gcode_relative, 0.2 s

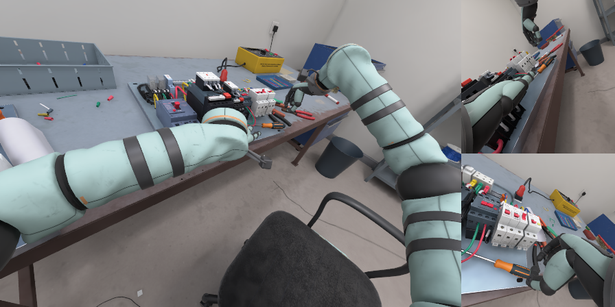R 705 -475 98, 5 12 -99, 90 -43 0, 5, tips 14 27 91, 15 52 92, 6 37 62. L 621 -288 16, 10 -32 -94, -76 58 -28, 25, tips 47 -87 63, 22 -121 81, 3 -129 86. Base. Head -28 15. Camera 347 -47 315, 61 -45 -65, -41 -88 24

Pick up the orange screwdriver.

T1 G91 G1 X3.2 Y-10.9 Z-9.2 A-4.7 B2.0 C11.6 S5.5
